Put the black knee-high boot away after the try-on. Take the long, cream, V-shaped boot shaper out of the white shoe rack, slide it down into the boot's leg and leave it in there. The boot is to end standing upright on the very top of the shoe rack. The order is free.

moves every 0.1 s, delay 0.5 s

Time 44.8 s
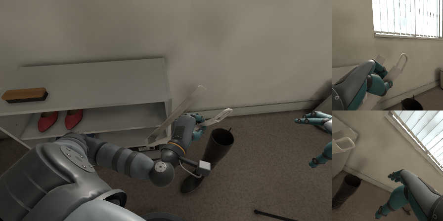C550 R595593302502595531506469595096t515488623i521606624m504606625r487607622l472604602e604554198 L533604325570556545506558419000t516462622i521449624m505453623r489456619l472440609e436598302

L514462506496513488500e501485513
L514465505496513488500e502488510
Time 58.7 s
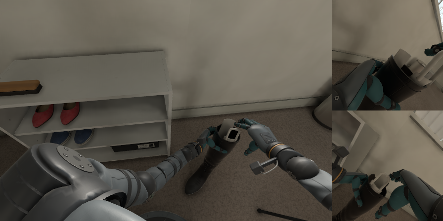C550 R577633326494591540486459590096t515488623i521606624m504606625r488607622l472604602e596576226 L567661343595531498498500400096t515519618i521393624m504397626r488398623l472399604e482614279

R512500492500504500500 L500485499t507477505m500509501r500507501
hold
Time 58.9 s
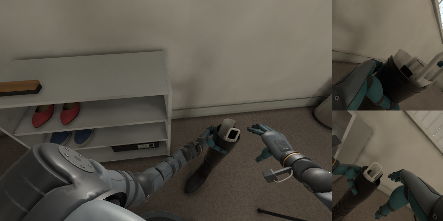C550 R587633320497591541494459591096t515488623i521606624m504606625r488607622l472604602e598577218 L566659343595532498498500400096t512518619i521393624m504397625r488398623l472399604e480614278

R499500500 Lt502476504i499523505m500510501r501507501
Lt498475503i500524505m500511501r501507501
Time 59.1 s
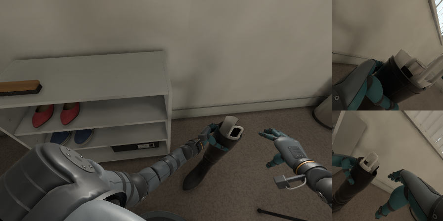C550 R595633315500591541501459591096t515488623i521606624m504606625r488607622l472604602e599577212 L566654343595531498498500400096t511517619i521394624m504396625r488397622l472399604e476615278

R499499499 L499496501t496474503i500525505
L497488504499499500500t496474503i500525505m501513501r501508501
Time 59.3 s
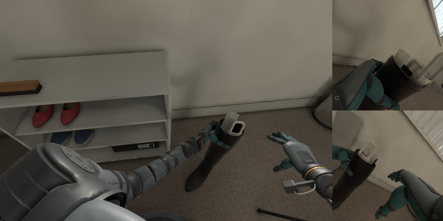C550 R599633312502591541505459591096t515488623i521606624m504606625r488607622l472604602e599577208 L567649343595531498498501400096t515516620i521394624m504396625r487397622l472399604e472616279

L495478507499497500500t496473503i500525505r501510502
L493472509500496501500
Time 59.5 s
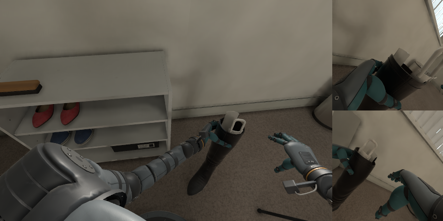C550 R599633312502591541505459591096t515488623i521606624m504606625r488607622l472604602e599577207 L566649343595531498498500400096t519515622i520393624m503396625r487398622l472399604e472616279

L493468511500496500500t498471503i500527505m501515501
L492463513500496500500t498470503
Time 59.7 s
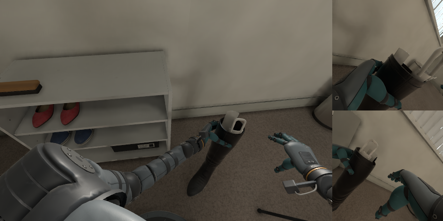C550 R599633312502591541505459591096t515488623i521606624m504606625r488607622l472604602e599577207 L566649343595531498498500400096t518514622i520394624m503395625r487397622l472399604e472616279

L491458514500495500500t498469503i499528505e484491523
L489454516500494500500e486490524
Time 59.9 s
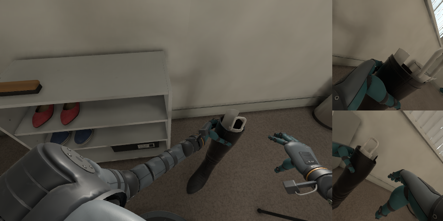C550 R599633312502591541505459591096t515488623i521606624m504606625r488607622l472604602e599577207 L566646344595531500499500400096t516514622i520394624m503395625r487397622l472399604e470616280

L489451517500494500500e490489524
L489450517500495500500e493487523
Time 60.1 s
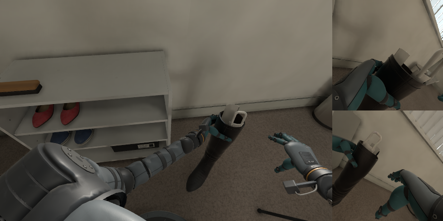C550 R600633312502591541505459591096t515488623i521606624m504606625r488607622l472604602e599577207 L564640347595531503503500400096t515514622i521394624m503395625r487397622l472399604e467615282

L489450517500494500500e496487522
L489450517500494500500t500469503i499529505m501516502r501512502e499486522
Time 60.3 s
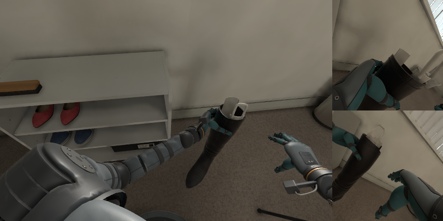C550 R600633312502591541505459591096t515488623i521606624m504606625r488607622l472604602e599577207 L563632350595531506506501400096t515514622i521394624m504395625r487397622l472399604e463614286

L489451517500494500500e501486522
L488451517500493500500e504485522
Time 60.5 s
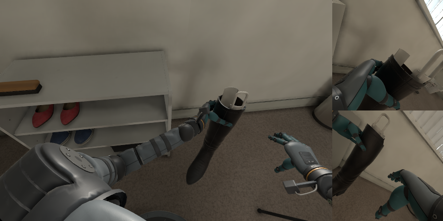C550 R599633312502591541505459591096t515488623i521606624m504606625r488607622l472604602e599577207 L560621354594531511512501401096t515514622i520394624m504395625r487397622l472399604e460612290

L488451517500493500500e506484521
L488450517500494500500e508482521
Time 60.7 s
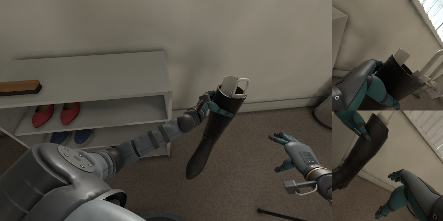C550 R600633312502591541505459591096t515488623i521606624m504606625r488607622l472604602e599577207 L558611358594531515516501401096t514514622i520394624m504395625r487397622l472399604e458610295

L488451517500494500500e509481521
L487451517500493500500e511480521
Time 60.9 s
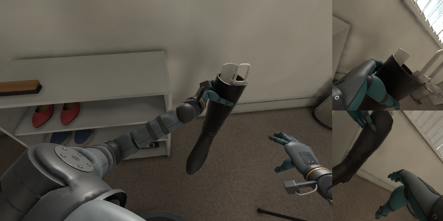C550 R600633312502591541505459591096t515488623i521606624m504606625r488607622l472604602e599577207 L556601362593531520520501402096t515514622i520394624m504395625r487397622l472399604e458607299

L487451517500493500500e512478520
L487451517500494500500e513476519
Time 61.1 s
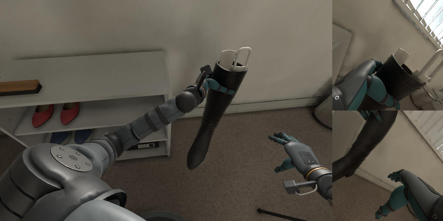C550 R599633312502591541505459591096t515488623i521606624m504606625r488607622l472604602e599577207 L553590366592531525526501403096t515514622i520394624m504395626r487397622l472399604e458603304

L487452517500494500500e513474518
L486452517500493500500e514473517
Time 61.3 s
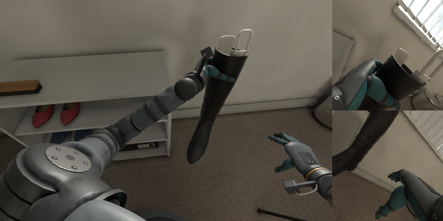C550 R600633312502591541505459591096t515488623i521606624m504606625r488607622l472604602e599577207 L550580370590531529530501405096t515514622i520394624m504395626r487397622l472399604e460600308

L485451517500493500500e514471516
L485451517500493500500e514469514
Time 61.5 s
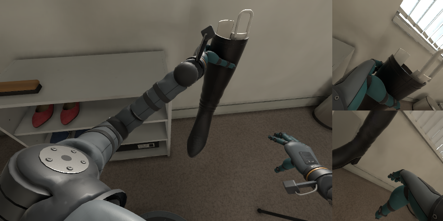C550 R599633312502591541505459591096t515488623i521606624m504606625r488607622l472604602e599577207 L548569374589531534535502406096t515514622i520394624m504395626r487397622l472399604e462595313

L484452518500493500500e513469512
L483453518500492500500e512466511
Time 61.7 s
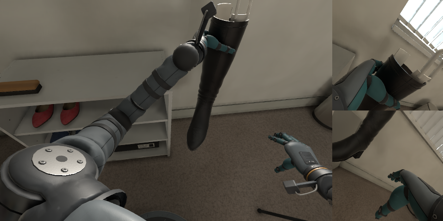C550 R600633312502591541505459591096t515488623i521606624m504606625r488607622l472604602e599577207 L545559378587531538540502408096t515514622i520394624m504395626r487397622l472399604e465590317

L482453517500492500500t499468503i500528505
L480453517500493500500
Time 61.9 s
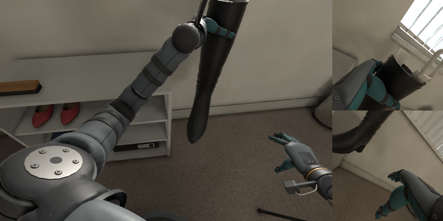C550 R600633312502591541505459591096t515488623i521606624m504606625r488607622l472604602e599577207 L542549383585531543544502410096t515514622i520394624m504395626r487397622l472399604e468584321

L478455517500493500500
L475457518501492500500
